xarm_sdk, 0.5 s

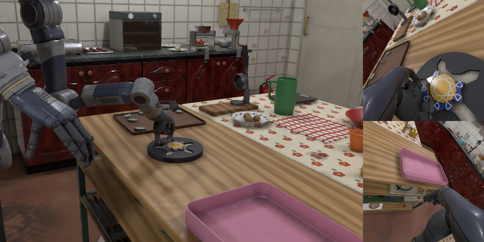R 352 -346 211, 0 0 -100, 100 0 0, 96, tips 15 -12 123, 21 106 124, 4 106 125, -13 107 122, -28 104 102. L 488 223 21, 0 0 -100, -42 -91 0, 19, tips 17 -23 107, 17 -69 108, 6 -44 64, -10 -42 57, -22 -41 52. Base. Camera 635 -970 497, -7 95 -31, 100 8 2
right.set_servo_cartesian([352.1, -345.6, 210.8, -179.9, -0.1, 90.0])
right.set_gripper_position(850)
right.move_thumb(14.9, -12.0, 123.1)
right.move_index(21.1, 105.6, 124.2)
right.move_middle(3.9, 106.3, 125.3)
right.move_ring(-12.5, 106.7, 121.6)
right.move_little(-28.2, 104.3, 102.2)
left.set_servo_cartesian([487.5, 223.3, 20.9, 179.9, -0.1, -24.6])
left.set_gripper_position(166)
left.move_thumb(16.8, -23.1, 106.5)
left.move_index(16.9, -69.2, 107.7)
left.move_middle(6.3, -44.5, 64.0)
left.move_ring(-10.4, -41.6, 57.4)
left.move_little(-21.7, -41.0, 52.4)
base.move(0.0, 0.0, 0.0)

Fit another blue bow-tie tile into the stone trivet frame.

right.set_servo_cartesian([352.2, -345.5, 210.8, -179.9, -0.1, 90.0])
left.set_servo_cartesian([490.7, 221.8, 13.0, 179.9, -0.1, -24.6])
left.set_gripper_position(32)
left.move_thumb(16.3, -25.0, 105.4)
left.move_index(17.7, -64.8, 106.3)
left.move_middle(6.3, -44.4, 64.5)
left.move_ring(-10.1, -41.4, 57.5)
left.move_little(-21.3, -41.0, 52.3)
base.move(-0.2, 0.0, 0.0)
